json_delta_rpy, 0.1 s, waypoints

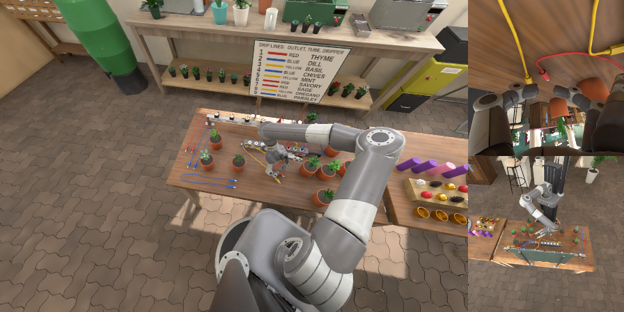R 438 181 42, -9 -55 -83, 93 -34 12, 25, tips 0 -25 158, 30 125 157, 0 23 160, -30 125 157. Base. Head 35 61. Camera -6 195 858, 40 28 -87, 57 -82 0

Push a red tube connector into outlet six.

{"arm": {"position": {"x": -0.7, "y": -0.5, "z": -4.4}, "rotation": {"roll": 0.1, "pitch": -0.2, "yaw": 0.1}, "grip": 0.17, "thumb": {"thumb_x": 0.0, "thumb_y": 0.1, "thumb_z": 0.0}, "index": {"index_x": 0.0, "index_y": -0.4, "index_z": -0.7}, "middle": {"middle_x": 0.0, "middle_y": 1.6, "middle_z": 0.3}, "ring": {"ring_x": 0.0, "ring_y": 0.2, "ring_z": 0.4}}}
